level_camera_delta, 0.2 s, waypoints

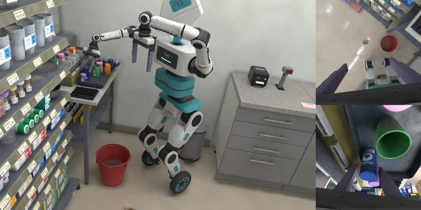R -454 870 1971, -19 84 -51, 94 0 -35, 62. L -25 571 1444, 0 100 0, -62 0 78, 128. Base. Camera 952, 6 49 87, 99 -12 0

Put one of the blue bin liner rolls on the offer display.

R500500500501500500500 L500500500 B500500500
